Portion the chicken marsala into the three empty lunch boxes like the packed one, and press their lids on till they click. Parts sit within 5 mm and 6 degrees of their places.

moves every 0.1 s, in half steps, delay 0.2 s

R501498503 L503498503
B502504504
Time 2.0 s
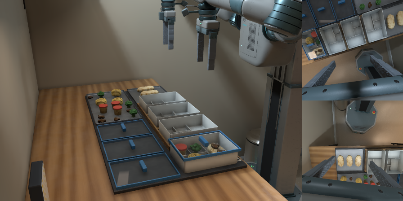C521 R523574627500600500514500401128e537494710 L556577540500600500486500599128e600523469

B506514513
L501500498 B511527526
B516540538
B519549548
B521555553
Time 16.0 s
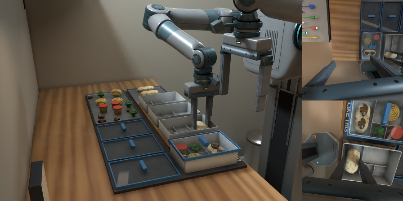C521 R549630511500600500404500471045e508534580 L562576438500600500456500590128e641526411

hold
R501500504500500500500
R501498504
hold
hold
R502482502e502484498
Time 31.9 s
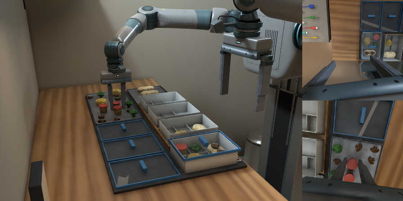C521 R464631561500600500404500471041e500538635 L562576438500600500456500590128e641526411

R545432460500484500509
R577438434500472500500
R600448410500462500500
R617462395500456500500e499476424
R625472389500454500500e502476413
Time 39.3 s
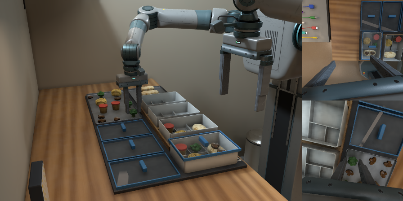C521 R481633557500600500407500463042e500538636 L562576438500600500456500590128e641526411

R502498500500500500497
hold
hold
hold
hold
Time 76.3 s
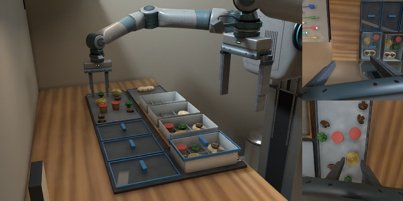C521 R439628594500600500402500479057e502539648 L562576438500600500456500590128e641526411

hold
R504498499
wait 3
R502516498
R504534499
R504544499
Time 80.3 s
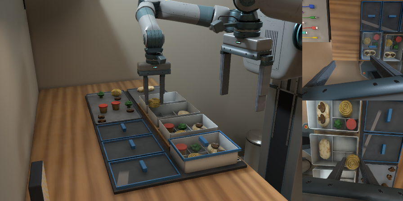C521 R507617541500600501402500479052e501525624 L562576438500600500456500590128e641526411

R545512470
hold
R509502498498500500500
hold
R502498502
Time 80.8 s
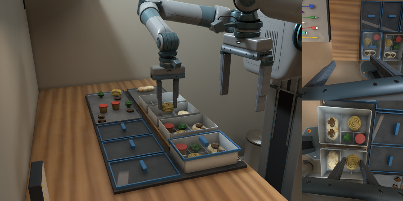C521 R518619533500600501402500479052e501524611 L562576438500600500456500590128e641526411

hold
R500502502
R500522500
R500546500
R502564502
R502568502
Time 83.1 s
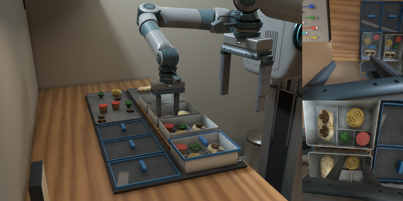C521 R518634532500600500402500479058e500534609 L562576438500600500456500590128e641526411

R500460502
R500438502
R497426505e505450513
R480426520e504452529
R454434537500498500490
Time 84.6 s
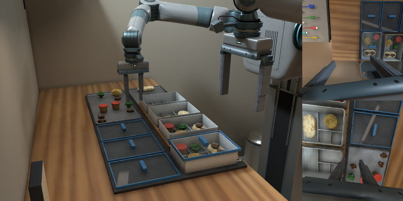C521 R480620561500600500403500474048e501529639 L562576438500600500456500590128e641526411

R414522570
R436526552502496502500
R461520531
hold
hold
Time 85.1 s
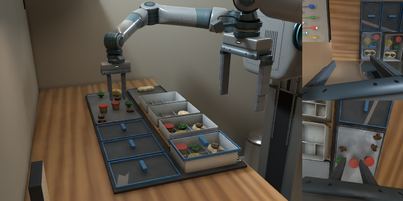C521 R462625575501600500404501471048e502534647 L562576438500600500456500590128e641526411

hold
R502498502
hold
R502500502
R502508500
R502518500
R502526498
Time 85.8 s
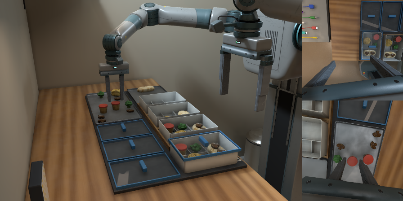C521 R460626576500600500404500471048e502535647 L562576438500600500456500590128e641526411

R502528500e495512485
R502520500
hold
hold
R502500500498500500497
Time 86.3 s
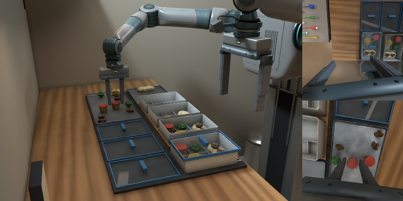C521 R460631576500600500404500471048e502537646 L562576438500600500456500590128e641526411

R502500500500500500496
hold
R502498500500500500497
hold
R502498502500500500497
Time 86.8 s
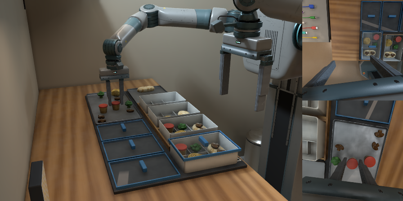C521 R460631576500600500404500471042e502537646 L562576438500600500456500590128e641526411

hold
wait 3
R502484500
R504468499500498500500
R521446488498490500500
R544434474500480500500
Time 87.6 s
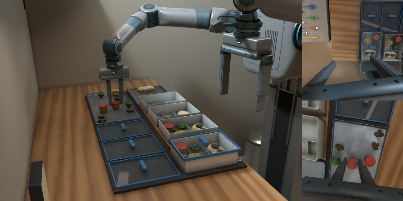C521 R460631576500600500404500471040e502537646 L562576438500600500456500590128e641526411

R577432453500466500500
R605440436500456500500
R622452423500448500500e497468465
R631462419500444500500e496470452
R636470416500444500500e494472440
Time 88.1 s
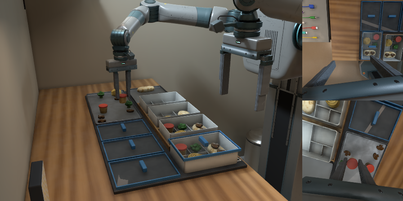C521 R472619568500600500412500453040e502531646 L562576438500600500456500590128e641526411

R635474418500444498500e494476431
R629478420500444498500
R619486428500444498500
R598500442500452498500
R574512458498462498500
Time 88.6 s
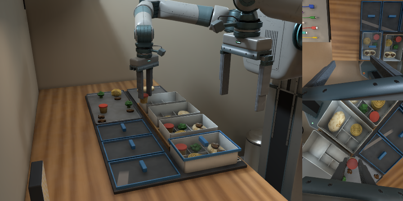C521 R497614552499600500436500424040e501525636 L562576438500600500456500590128e641526411

R544512476498476498500
R523508488
R509502498
hold
hold
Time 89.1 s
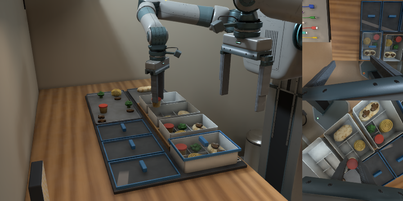C521 R509615545500600500453500412040e501525627 L562576438500600500456500590128e641526411

R502522502
R502546500
R502566500e495534487
R502568502e495536487
R501558504
R501544504
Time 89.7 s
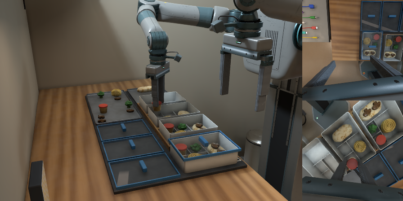C521 R509621544500600500453500412040e500529626 L562576438500600500456500590128e641526411

R499528504
R502516502500500502504
R500506502
hold
hold
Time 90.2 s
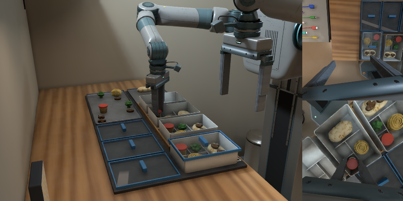C521 R509630545500600500453500412042e499534624 L562576438500600500456500590128e641526411

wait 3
R502486502
R502472502
R502456502
R499448504500502500500
R486446520500510500500
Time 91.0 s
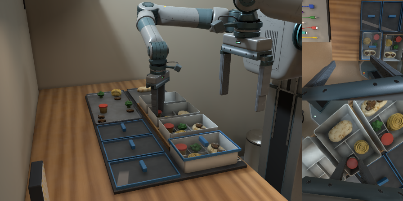C521 R509629545500600500453500412044e499533625 L562576438500600500456500590128e641526411

R467448540500520498497
R444462566500534500500
R427478587500544500500e509492584
R414494603500552500500e512500590
R408506608500554500500e514508591
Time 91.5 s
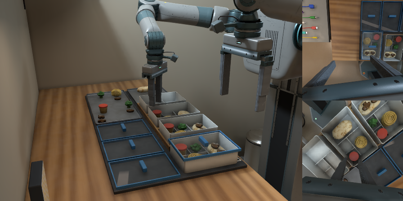C521 R505619549500600500446500416041e500528631 L562576438500600500456500590128e641526411

R408514610500556500500e515518587
R409518606500556500500e516520581
R414520601500558500500e515518566
R424524591500556500500
R440528571500548500500
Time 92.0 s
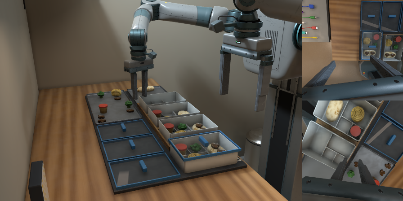C521 R487620569500600500419500441041e503529650 L562576438500600500456500590128e641526411

R457530552502538502500
R473522531502524502500
R487512516
hold
hold
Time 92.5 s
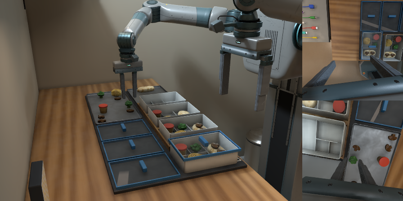C521 R475625583500600500405500469041e505533658 L562576438500600500456500590128e641526411

hold
R502516502
R502532502
R502540502
R502538500
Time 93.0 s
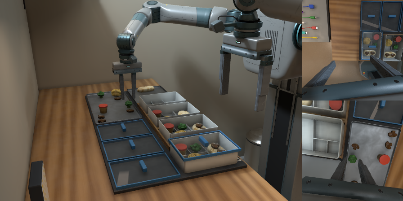C521 R474627583500600500404500471041e505533659 L562576438500600500456500590128e641526411

R502524500
hold
hold
R502500500500500500497
R502498500500500500496
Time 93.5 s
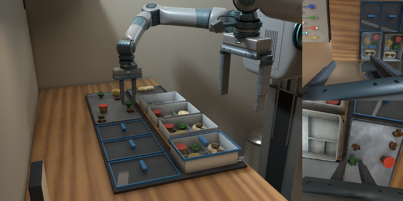C521 R474633583500600500404500470041e505537658 L562576438500600500456500590128e641526411

hold
R502498500500500500497
hold
hold
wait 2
R502484502
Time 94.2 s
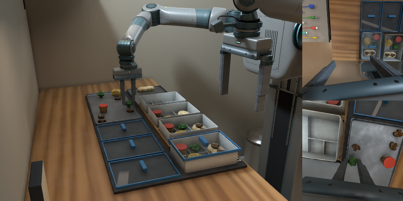C521 R474633583500600500404500470036e505537657 L562576438500600500456500590128e641526411

R502466500
R512438492
R528418481e504458499
R562414458e501454486
R591420437e496452469
R617440418500500500500e490460449
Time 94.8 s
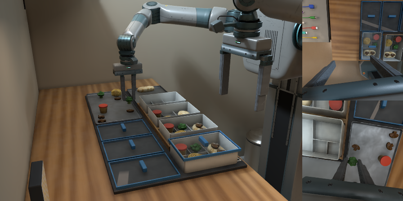C521 R476626582500600500404500471036e505533658 L562576438500600500456500590128e641526411

R629458410e486464430
R636476405e483472415
R636484405e483478405
R629494410e484484401
R616500420e488490401
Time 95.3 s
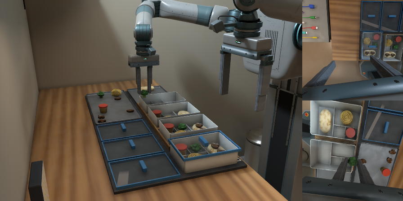C521 R496615567499600500404499471036e504525649 L562576438500600500456500590128e641526411

R595512436
R571522453
R542520474
R523512488
R509504498
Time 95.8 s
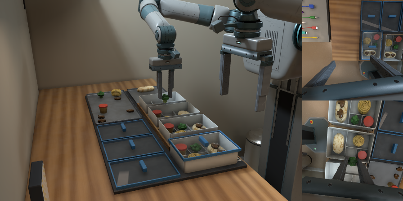C521 R518615552499600501404500471036e501523631 L562576438500600500456500590128e641526411

hold
hold
hold
R502524502
R502548502
R502566502
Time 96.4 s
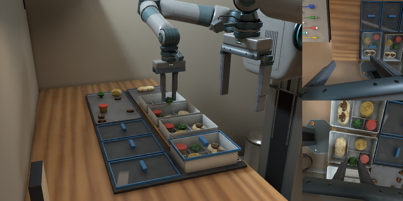C521 R520617550500600500404500471036e501524628 L562576438500600500456500590128e641526411

R500568502
R502558502e494536489
R502546502e496526491
R502528502
R502516502498500500507
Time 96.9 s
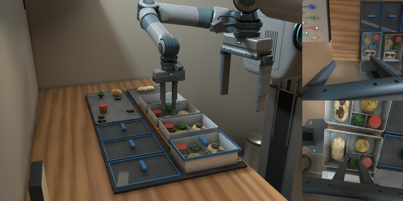C521 R520628550500600500404500471036e500531626 L562576438500600500456500590128e641526411

hold
hold
hold
hold
hold
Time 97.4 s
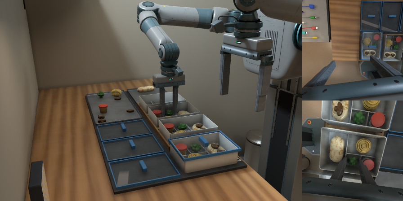C521 R520632550500600500404500471043e499533626 L562576438500600500456500590128e641526411

R502482502
R502466502
R502446502
R497434504500498500500
R482430511500486500500
R459434522502470500491
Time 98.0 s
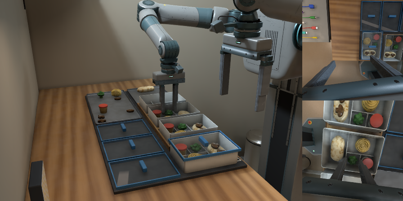C521 R520628550500600500404500471043e500531627 L562576438500600500456500590128e641526411

R427450538500448500500
R400470551500432500500e508496563
R381490561500420500500e508506571
R375504564500416500500
R372516566500414502500
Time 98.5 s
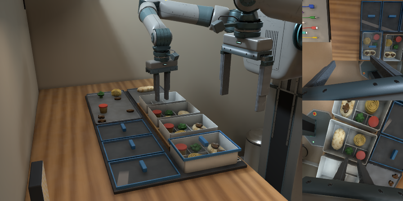C521 R511617554500600500414500450034e501525636 L562576438500600500456500590128e641526411

R375524564500414502500
R386536558502412502500
R404550550502414502500
R433558537502426502500
R459556522500440502500
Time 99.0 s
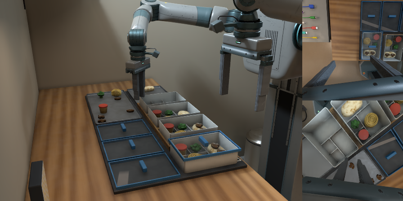C521 R486620566501600499455500411034e502530647 L562576438500600500456500590128e641526411

R479540512500462502500
hold
hold
hold
hold
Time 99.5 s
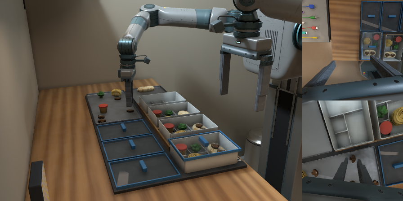C521 R477630571500600500491500400034e502537648 L562576438500600500456500590128e641526411

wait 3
R502498500
hold
hold
R502516498500496500500e497506487
R502532498500494500500e495510483
R502542498e495516483
R502538500e496522489
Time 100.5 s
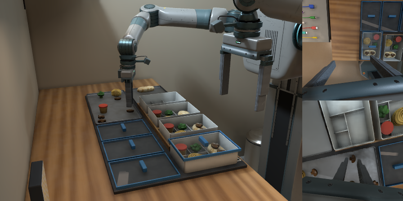C521 R477631571500600500492500400034e502537648 L562576438500600500456500590128e641526411

R502526502
R502512502
hold
R502500500500500500491
hold
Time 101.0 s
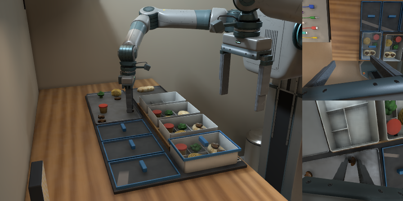C521 R477637570500600500495500400034e501540647 L562576438500600500456500590128e641526411

hold
hold
R502484502
R504466501500502500500
R513436497500514500500
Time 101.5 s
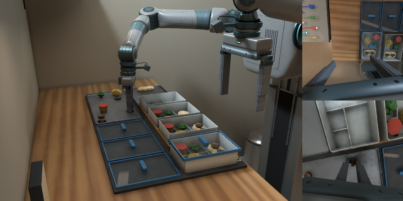C521 R477638570500600500495500400025e501540646 L562576438500600500456500590128e641526411

R529416490500528500500
R563408472500546500500e504448493
R599416457500562500500e502444480
R628438443500572500500
R644458436500576500500
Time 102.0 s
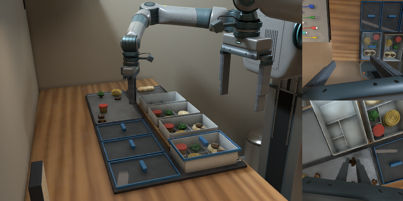C521 R482625568500600500479500402025e502534648 L562576438500600500456500590128e641526411

R651476433500578500500
R655486432500580498500
R657492432498580498500e493478403
R655496432498580498500
R646500436498580500500
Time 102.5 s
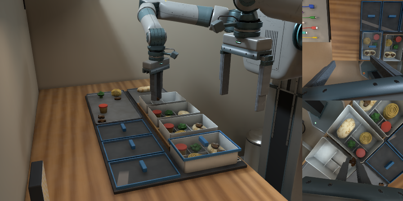C521 R510618555499600500433500426025e501526637 L562576438500600500456500590128e641526411

R632506443498578498500
R607518457498568498500
R578526469498554498500
R546524483500534498500
R524514493500518500500
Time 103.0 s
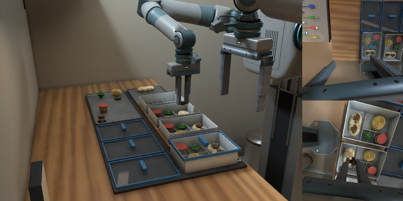C521 R536619543499600500405500468025e501524617 L562576438500600500456500590128e641526411

hold
hold
hold
hold
hold
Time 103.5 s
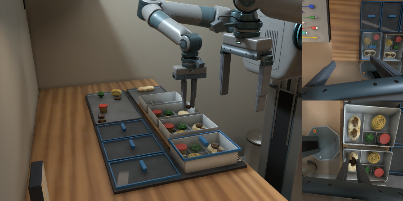C521 R540622541500600500402500479025e501526610 L562576438500600500456500590128e641526411

hold
hold
R499500504
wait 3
R502522502e499510494
R502544502
R502556502
R502550502
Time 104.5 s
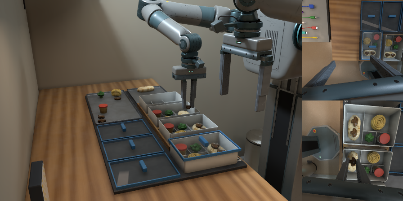C521 R540622541500600500402500479025e501526611 L562576438500600500456500590128e641526411

R502536502
R502520502498498500504
hold
hold
R502500502500500500500
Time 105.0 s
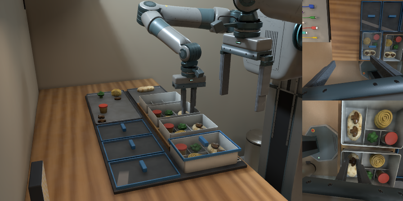C521 R540631541500600500402500479029e501532609 L562576438500600500456500590128e641526411

hold
hold
R502484502
R502468502
R502448502
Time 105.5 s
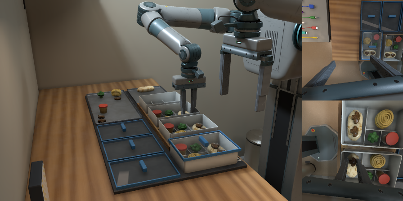C521 R540632541500600500402500478029e500532609 L562576438500600500456500590128e641526411

R497438504500504500500
R474436507500518500500
R443444511500536500508e501464547
R405460515500560500500e500474559
R376478519500580500500
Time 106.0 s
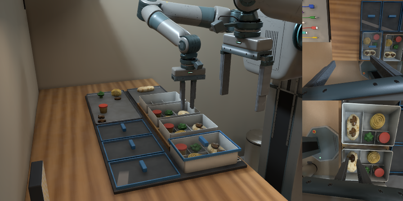C521 R538622541500600500401500483031e501527611 L562576438500600500456500590128e641526411

R356496524500594500500
R348506526500600500500
R346514526500602502500
R346516526500602502500e497518534
R346518526500602502500e498516522
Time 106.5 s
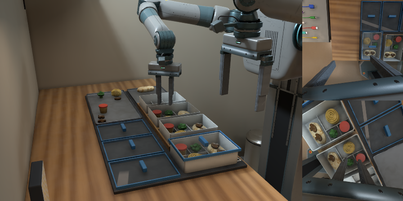C521 R513619545501600500408501538037e501525623 L562576438500600500456500590128e641526411

R344518525500602502500
R346518526500602502500
R344518525500602502493
R346516526500602502500
R348518524502602502500
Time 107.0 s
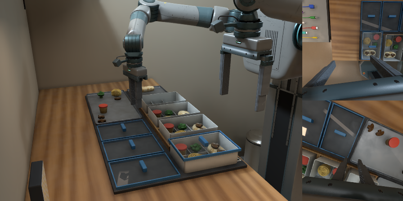C521 R482623549501600500454501589036e500529628 L562576438500600500456500590128e641526411

R357518522502602502500
R370520518501600504500
R397524516499586504500
R424526513499568504500
R454520507500542502500
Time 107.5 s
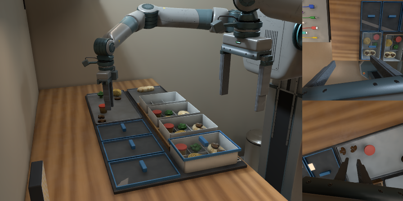C521 R453627553501600500522500598030e499535622 L562576438500600500456500590128e641526411

R477512503500522502500
hold
hold
hold
hold
